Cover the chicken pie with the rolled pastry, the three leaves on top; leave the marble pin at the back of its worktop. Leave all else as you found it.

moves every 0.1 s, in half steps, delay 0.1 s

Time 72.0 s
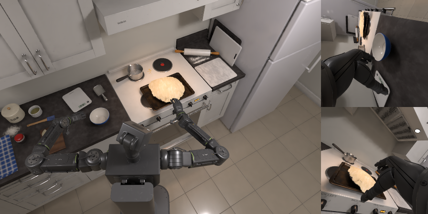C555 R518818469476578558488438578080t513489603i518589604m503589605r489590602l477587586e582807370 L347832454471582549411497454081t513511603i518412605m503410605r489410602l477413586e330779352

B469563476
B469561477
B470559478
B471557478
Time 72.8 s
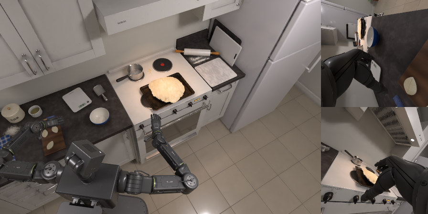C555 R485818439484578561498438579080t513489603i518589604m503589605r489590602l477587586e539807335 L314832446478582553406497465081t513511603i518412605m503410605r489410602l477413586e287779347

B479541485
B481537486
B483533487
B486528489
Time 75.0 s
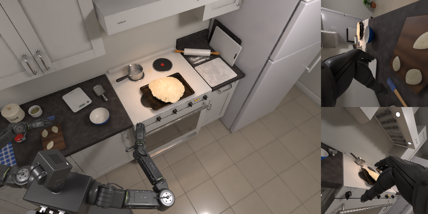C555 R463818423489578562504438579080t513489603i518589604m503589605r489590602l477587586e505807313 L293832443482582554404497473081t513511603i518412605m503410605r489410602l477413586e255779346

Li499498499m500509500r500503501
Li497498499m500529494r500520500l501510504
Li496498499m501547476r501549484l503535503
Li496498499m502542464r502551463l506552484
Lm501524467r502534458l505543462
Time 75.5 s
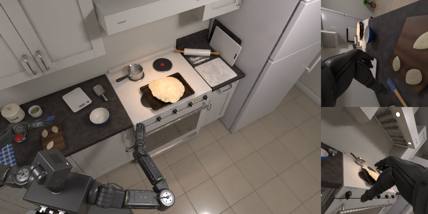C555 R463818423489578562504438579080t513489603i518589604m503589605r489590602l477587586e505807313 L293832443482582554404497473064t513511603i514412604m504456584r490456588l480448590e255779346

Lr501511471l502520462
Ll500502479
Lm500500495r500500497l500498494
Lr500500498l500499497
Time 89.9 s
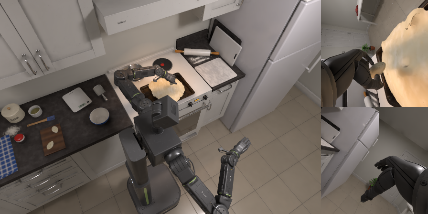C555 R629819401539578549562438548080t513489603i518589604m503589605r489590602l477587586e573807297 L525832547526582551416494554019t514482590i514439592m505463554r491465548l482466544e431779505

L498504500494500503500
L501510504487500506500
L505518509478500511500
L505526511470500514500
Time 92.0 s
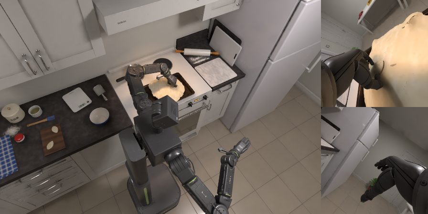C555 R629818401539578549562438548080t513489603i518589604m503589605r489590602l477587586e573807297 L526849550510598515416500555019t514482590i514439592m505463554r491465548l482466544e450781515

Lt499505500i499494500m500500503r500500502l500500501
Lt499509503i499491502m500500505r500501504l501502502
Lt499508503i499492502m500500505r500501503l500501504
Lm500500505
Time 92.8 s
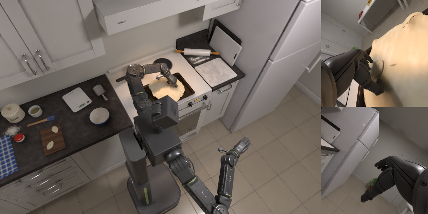C555 R629818401539578549562438548080t513489603i518589604m503589605r489590602l477587586e573807297 L526849550510598515416500555035t513493593i513428594m505463562r491466553l482467549e450781515

L498472498
L499458496
L505444493507494495500r500500501
L514442486514484488500
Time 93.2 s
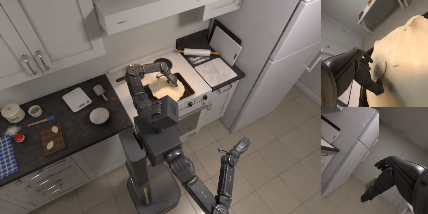C555 R629818401539578549562438548080t513489603i518589604m503589605r489590602l477587586e573807297 L526845550510598515416500555035t513493593i513428594m505463562r491466555l482467550e448780514

L521448483521476481500
L523460479523472477500
L525472477526472475500
L525478477526472475500
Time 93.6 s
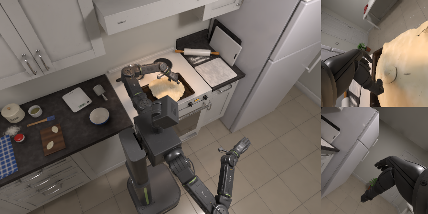C555 R629818401539578549562438548080t513489603i518589604m503589605r489590602l477587586e573807297 L530837548517594528410503542035t513493593i513428594m505463562r491466555l482467550e440779511

L525482477525472477500
L525482477523474477500
L521486481521478481500
L518488484516484484500
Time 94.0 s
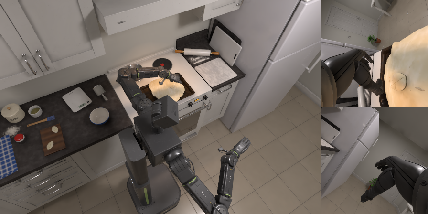C555 R629818401539578549562438548080t513489603i518589604m503589605r489590602l477587586e573807297 L535834546522586545404510528035t513493593i513428594m505463562r491466555l482467550e436778509

L510492489510492489500
hold
hold
hold
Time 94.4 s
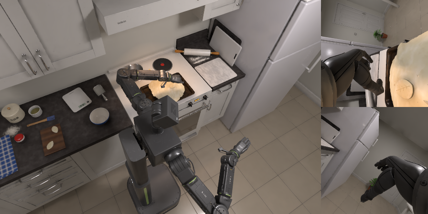C555 R629818401539578549562438548080t513489603i518589604m503589605r489590602l477587586e573807297 L537832544525582551404514524035t513493593i513428594m505463562r491466555l482467550e435778508

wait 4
L498500498
hold
hold
hold
B498500502
B494502508
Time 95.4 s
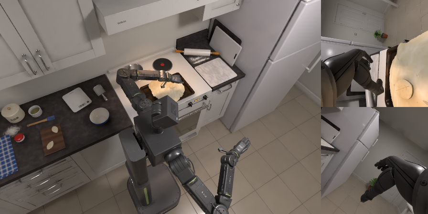C555 R629818401539578549562438548080t513489603i518589604m503589605r489590602l477587586e573807297 L537832544525582551404514524035t513493593i513428594m505463562r491466555l482467550e435778508

B487504518
B480506528
B473507536
B467509544
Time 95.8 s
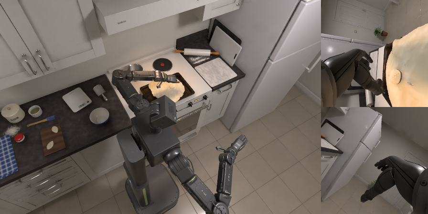C555 R622819408536578551559438552080t513489603i518589604m503589605r489590602l477587586e571806302 L520832546521582553403514517035t513493593i513428594m505463562r491466555l482467550e417778501

B462510552
B457511559
B452512565
B448513571
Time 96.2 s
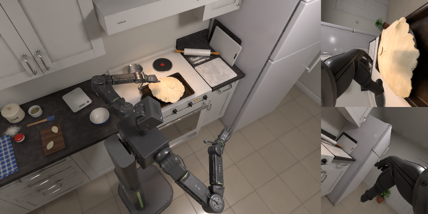C555 R598819426527578557549438561080t513489603i518589604m503589605r489590602l477587586e566806313 L476833544512582555401514501035t513493593i513428594m505463562r491466555l482467550e379778483

B446513575
B443513577
B442514579
B441514580
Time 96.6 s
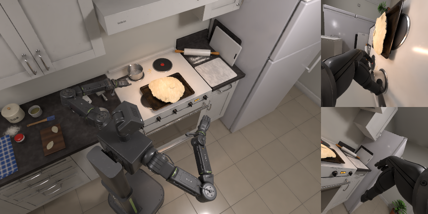C555 R567818442515578561536438570080t513489603i518589604m503589605r489590602l477587586e560806323 L423833533501582557403515481035t513493593i513428594m505463562r491466555l482467550e346778457

B442514579
B443513577
B445513575
B447513572
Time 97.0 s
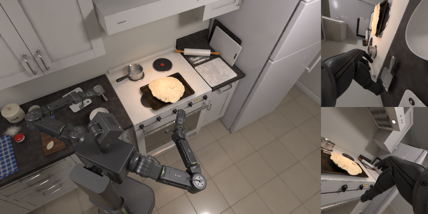C555 R521818452498578563516438577080t513489603i518589604m503589605r489590602l477587586e545807338 L358833501486582555412515456035t513493593i513428594m505463562r491466555l482467550e301778402

B451512567
B455511560
B461510554
B466509547
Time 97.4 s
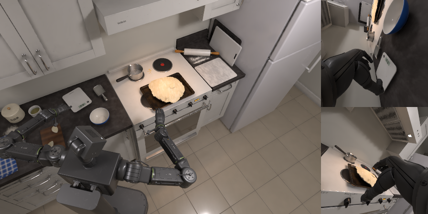C555 R487818452486578561500438579080t513489603i518589604m503589605r489590602l477587586e534807344 L317832467475582551422515439035t513493593i513428594m505463562r491466555l482467550e282778362

B472508539
B478506529
B485504520
B492502511
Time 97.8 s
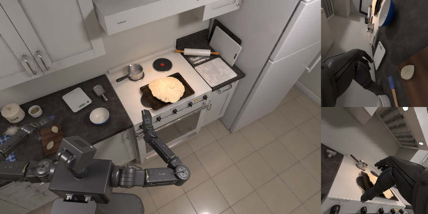C555 R469818449479578559491438578080t513489603i518589604m503589605r489590602l477587586e527807347 L298832445470582548429515431035t513493593i513428594m505463562r491466555l482467550e275778340

hold
hold
hold
hold
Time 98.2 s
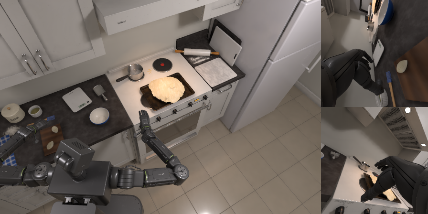C555 R467819449478578559491438578080t513489603i518589604m503589605r489590602l477587586e527807347 L297833444469582548430514430035t513493593i513428594m505463562r491466555l482467550e275778338

hold
L500508500494500497500
L503520508489500494500
L504536517481500489500
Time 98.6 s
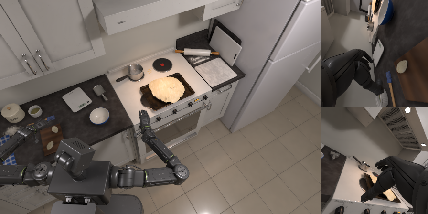C555 R467818448478578559491438578080t513489603i518589604m503589605r489590602l477587586e527807347 L296833443469583547430514430035t513493593i513428594m505463562r491466555l482467550e275778339

L505546523476498486500
L506556527470498484500
L506560527466498481500
L508564527464500481500
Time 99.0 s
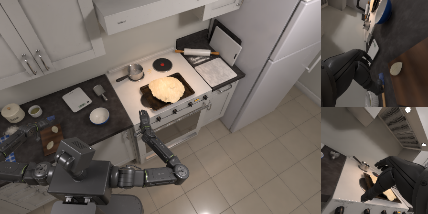C555 R467819449478578559491438578080t513489603i518589604m503589605r489590602l477587586e527807347 L297841447475590535432509428035t513493593i513428594m505463562r491466555l482467550e275779347

L506566527466500481500
L507568523472500484500
L506564517479498489500
L503558508489498494500
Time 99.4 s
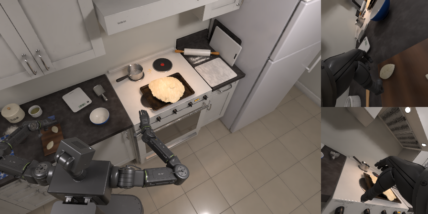C555 R467818449478578559491438578080t513489603i518589604m503589605r489590602l477587586e527807347 L299854452487598514432502426035t513493593i513428594m505463562r491466555l482467550e279784363

L502546502
L500528500
L500512498
hold
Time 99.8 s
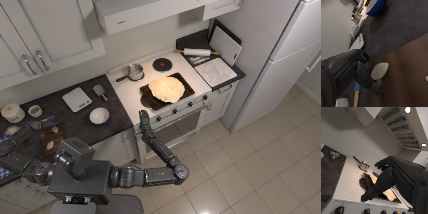C555 R467818449478578559491438578080t513489603i518589604m503589605r489590602l477587586e527807347 L299862453489599511433500426035t513493593i513428594m505463562r491466555l482467550e280786366

hold
hold
L501506496500504500500t500496497i500505497
L501514494500508500500
L501516496500510500500t500495498i500505498
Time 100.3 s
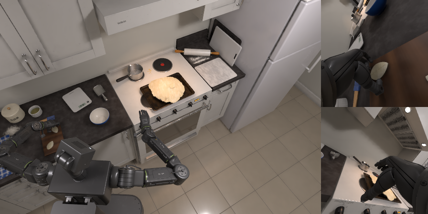C555 R467818449478578559491438578080t513489603i518589604m503589605r489590602l477587586e527807347 L299863452488599511432500427032t513491592i513430593m505463562r491466555l482467550e281787366

L500512498500510500500t500496499i500504499
L500508498t501495500i501505500
Lt501495500i501505500
Lt500499500i500500501
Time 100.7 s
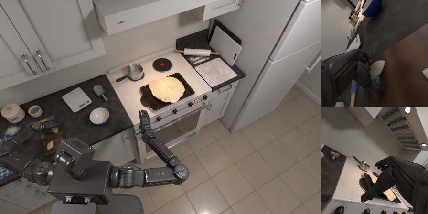C555 R467818449478578559491438578080t513489603i518589604m503589605r489590602l477587586e527807347 L299865452489599511428500430024t513486591i513435591m505463562r491466555l482467550e281788367

Lt500499500i500502500m500500499r500500499
Lt500497499i500504499m500500497r500500497l501500498
L500500498
L500494498t501496499i501505499m500500497
L500486498m500500497r500500498l501500498
L500476498t500496499r500500498
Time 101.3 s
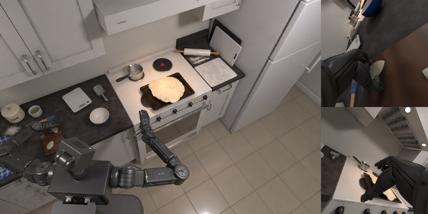C555 R467819449478578559491438578080t513489603i518589604m503589605r489590602l477587586e527807347 L299865452489599511428500430023t513485590i514437591m505463559r491466553l482467548e281787367

L501468496m500500497r500500498l500500498
L503456494504500503500
L505442491509500505500t500496500i500504499m500500498r500499498l500499498
L506426487521500511500
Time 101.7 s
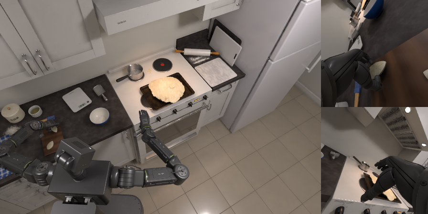C555 R467818449478578559491438578080t513489603i518589604m503589605r489590602l477587586e527807347 L299859452488599512428500430021t513484590i514437591m505463555r492466551l482467546e279785364

L508414483532500515500
L509406481538500517500t500496499i500505499m500499499r500499499l500499499
L511404481540500518500
L508414483542500518500
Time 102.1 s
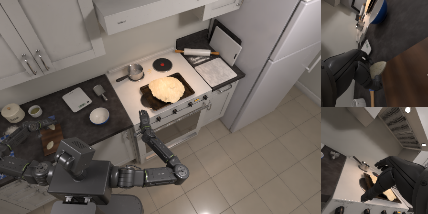C555 R467818449478578559491438578080t513489603i518589604m503589605r489590602l477587586e527807347 L300846450481594527428505430021t513484591i514438591m505463555r492465549l482466544e277781355

L508428485540500518500
L506452489529502512500
hold
hold
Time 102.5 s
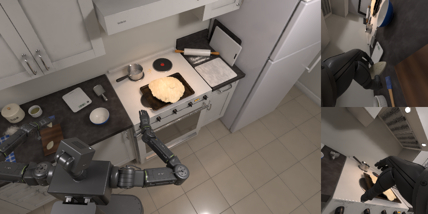C555 R467818449478578559491438578080t513489603i518589604m503589605r489590602l477587586e527807347 L301833448472583548427514433021t513484590i514438591m505462554r492465549l482465544e275778344

hold
hold
hold
B502499498
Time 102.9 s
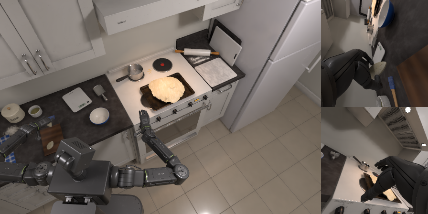C555 R467819449478578559491438578080t513489603i518589604m503589605r489590602l477587586e527807347 L300832449472582549427514433021t513484590i514438591m505462554r492465549l482465544e275778344

L502498498 B508497490
B515494480
B523491469
B531488460
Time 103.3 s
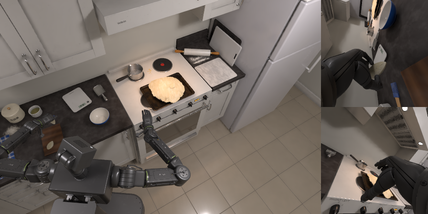C555 R476818450482578560495438578080t513489603i518589604m503589605r489590602l477587586e531807346 L310832459475582551423515438021t513484590i514439591m505462554r492465549l482465544e280778357

B538485451
L504500503 B544482443
B548480436
B552478431
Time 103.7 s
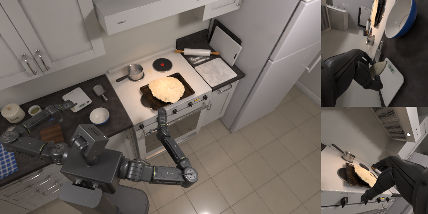C555 R507818455492578562509438578080t513489603i518589604m503589605r489590602l477587586e543807342 L345832492484583554414515452021t513484590i514439591m505462554r492465549l482465544e297778396

B555477427
B557475424
B558475423
Lt501496500i501505499 B558475423
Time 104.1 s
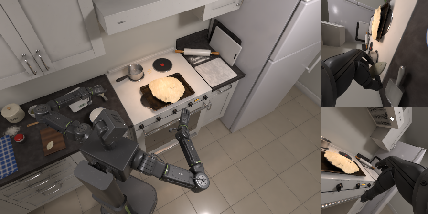C555 R549818451507578562526438574080t513489603i518589604m503589605r489590602l477587586e558807333 L400833525496583556405514473021t513484590i514439591m505462554r492465549l482465544e331778443

B556476425
B554477428
B551478433
B546480439
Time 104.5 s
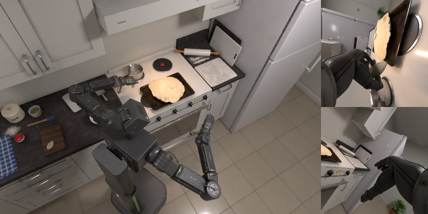C555 R583819440519578560540438568080t513489603i518589604m503589605r489590602l477587586e567806324 L452833542507583556401514492021t514484591i514439592m505462554r492465549l482465544e362778471

B540483447
B534487455
B528490464
B520492473
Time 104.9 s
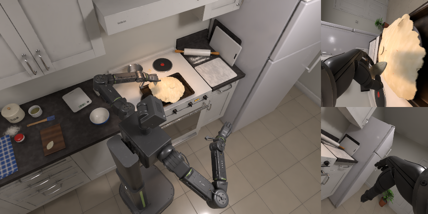C555 R610819426529578556551438560080t513489603i518589604m503589605r489590602l477587586e576806313 L498832548517583554401514509021t514484591i514439592m505462554r492465549l482465544e403778496

B512495484
hold
Lt499494499i500505498
hold
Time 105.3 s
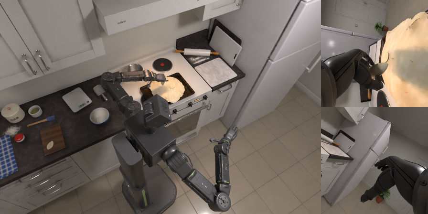C555 R614818423530578555553438558080t513489603i518589604m503589605r489590602l477587586e577806311 L505832548518582554402514511020t514484591i514440592m505462554r492465549l482465544e409778499

hold
hold
hold
hold
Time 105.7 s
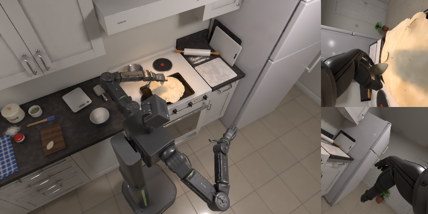C555 R614819423530578555553438558080t513489603i518589604m503589605r489590602l477587586e577807311 L505833549518583553402514511020t513483591i514440591m505462554r492465549l482465544e409778499

hold
L496498497
L500504500494500503500
L501510504487500506500
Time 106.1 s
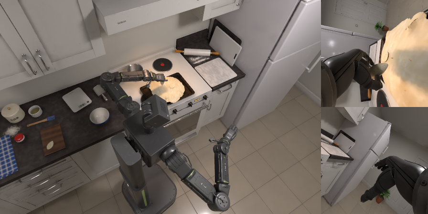C555 R614818423530578555553438558080t513489603i518589604m503589605r489590602l477587586e577807311 L505833549518583553402514511019t513483591i514440591m505462554r492465549l482465544e410778499

L503518506478500511500
L503524506470500514500
L503530508464498515500
L503532508461498517500
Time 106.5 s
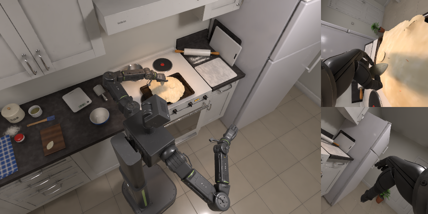C555 R614818423530578555553438558080t513489603i518589604m503589605r489590602l477587586e577807311 L505837550511592539401508509019t513483591i514440591m505462554r492465549l482465544e414779503

L505534509464500515500
L505536507468500514500
L503538505476500511500
L502540502
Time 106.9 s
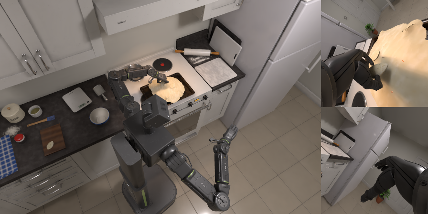C555 R614818423530578555553438558080t513489603i518589604m503589605r489590602l477587586e577807311 L506844551503598520400501508019t513483591i514440591m505462554r492465549l482465544e422782507

L498536500
L498528498
L498516498t501495498
L498506498500500500500
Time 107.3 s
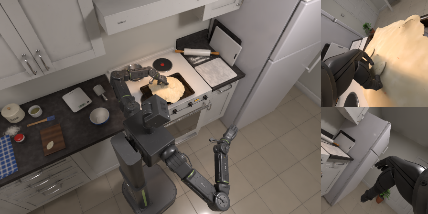C555 R614818423530578555553438558080t513489603i518589604m503589605r489590602l477587586e577807311 L506849551502598518400500508019t513483591i514440591m505462554r492465549l482465544e424783508

hold
hold
hold
Lt500498499i500502499
L500498498t499500500i500501500
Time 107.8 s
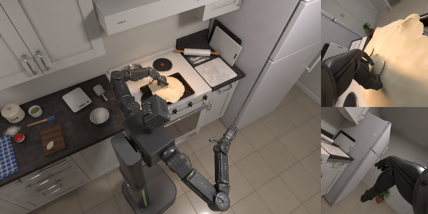C555 R614818423530578555553438558080t513489603i518589604m503589605r489590602l477587586e577807311 L506850551501598517400500508019t514483591i514440591m505462554r492465549l482465544e424783508

Lt500501500i500499500
Lt500502500i500498500
Lt500503500i500497500
Lt500504500i500496500
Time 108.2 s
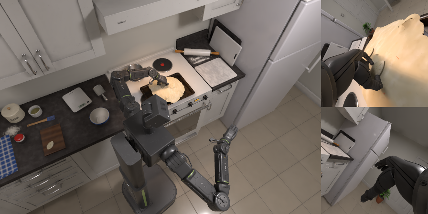C555 R614818423530578555553438558080t513489603i518589604m503589605r489590602l477587586e577807311 L506849551501598517400500508022t513484591i514438591m505462554r492465549l482465544e424783508

Lt499508501i499492501m500501503r500500502l500500501
Lt499508503i499491503m500501505l500500503
Lm500501506r500503503
Lm500500505r500502503l501502504
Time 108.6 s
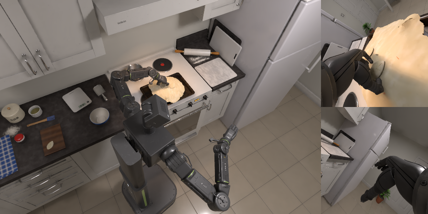C555 R614818423530578555553438558080t513489603i518589604m503589605r489590602l477587586e577807311 L506849551502598517400500508034t513493593i513429594m505463559r492465551l482465546e424783508

L498496498t500501500r500501503
L498492498m500500502r500500502
L498480498r500500502l500500502
L498464498
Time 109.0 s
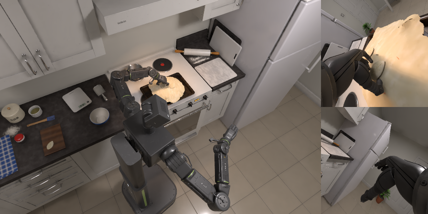C555 R614818423530578555553438558080t513489603i518589604m503589605r489590602l477587586e577807311 L506848551502598518400500508035t512494593i513428594m505464562r492467554l482467549e424783508

L495450495502494498500
L487444490509484493500r500499501
L482448483516474486500
L479458479523468483500
